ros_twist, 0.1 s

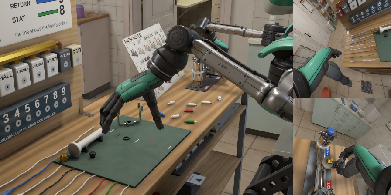R 500 -596 108, -1 -1 -100, -50 -87 1, 31, tips 14 24 124, 24 69 125, 6 69 126, -9 40 58, -22 41 52. L 312 494 273, 1 0 -100, -88 -47 -1, 96, tips 15 12 123, 21 -106 124, 4 -106 125, -13 -107 122, -28 -104 102. Base. Camera -103 1175 648, 45 -81 -36, -87 -49 0

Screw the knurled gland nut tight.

right_twist: {linear: {x: 0.005, y: -0.004, z: -0.003}, angular: {x: 0.02, y: -0.03, z: 1.83}}
right_gripper: {position: 0.036}
right_thumb: {thumb_x: 0.000, thumb_y: 0.000, thumb_z: 0.000}
right_index: {index_x: 0.000, index_y: 0.000, index_z: 0.000}
right_middle: {middle_x: 0.000, middle_y: 0.014, middle_z: -0.004}
right_ring: {ring_x: 0.000, ring_y: 0.000, ring_z: 0.000}
right_little: {little_x: 0.000, little_y: 0.000, little_z: 0.000}
left_twist: {linear: {x: 0.000, y: 0.000, z: 0.000}, angular: {x: 0.00, y: 0.00, z: 0.00}}
left_gripper: {position: 0.096}
left_thumb: {thumb_x: 0.000, thumb_y: 0.000, thumb_z: 0.000}
left_index: {index_x: 0.000, index_y: 0.000, index_z: 0.000}
left_middle: {middle_x: 0.000, middle_y: 0.000, middle_z: 0.000}
left_ring: {ring_x: 0.000, ring_y: 0.000, ring_z: 0.000}
left_little: {little_x: 0.000, little_y: 0.000, little_z: 0.000}
cmd_vel: {linear: {x: 0.000, y: 0.000}, angular: {z: 0.00}}
